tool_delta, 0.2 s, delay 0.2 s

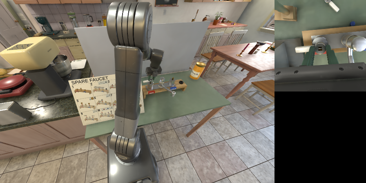R 118 476 612, -5 97 22, 97 -1 23, 30. Base. Head -14 46. Camera 662, 0 72 70, 100 0 0

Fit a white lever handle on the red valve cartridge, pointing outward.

R498500507500499500470 B500500500
